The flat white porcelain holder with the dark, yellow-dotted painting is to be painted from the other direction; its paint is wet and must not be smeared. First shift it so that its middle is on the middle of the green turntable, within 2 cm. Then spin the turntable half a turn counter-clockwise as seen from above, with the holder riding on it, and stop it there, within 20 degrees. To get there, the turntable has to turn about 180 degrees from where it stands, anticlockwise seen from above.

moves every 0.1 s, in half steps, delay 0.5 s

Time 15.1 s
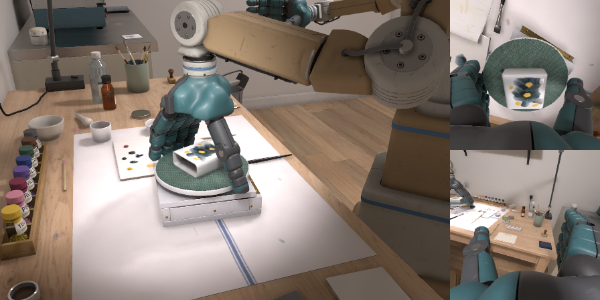C526 R535558620413508451450487586156t500404681i543593684m514593684r486593684l457593684e645529593 L487594422500600500567500426156t500608674i543398679m514398679r486398679l457398679e559535381

hold
hold
hold
hold
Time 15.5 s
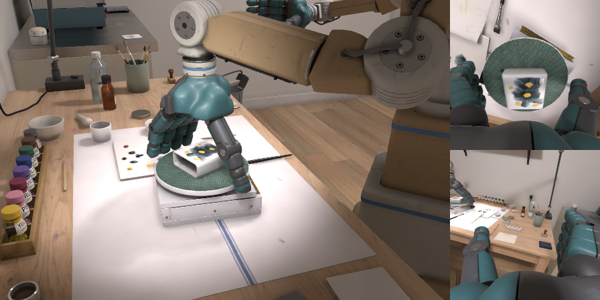C526 R535558620413508451450487586156t500404681i543593684m514593684r486593684l457593684e646529593 L487594422500600500567500426156t500614669i543389672m514389672r486389672l457389672e559535381

hold
L503494499
L503486499
L501476498
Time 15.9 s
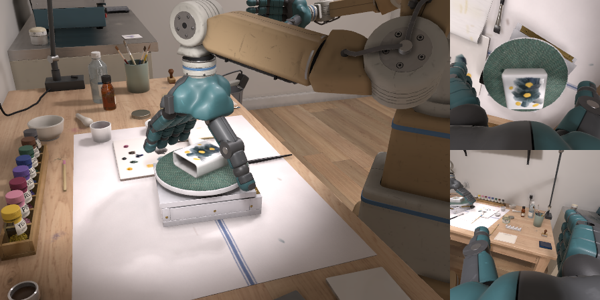C526 R535558620413508451450487586156t500404681i543593684m514593684r486593684l457593684e646529593 L487594422500600500567500425156t500623661i543380666m514380666r486380666l457380666e559535381

L501466498501504503500
L503458499500512506500
L508446497499518513500
L512432498499520519500
L516426498497520523500
L520424498496520524500
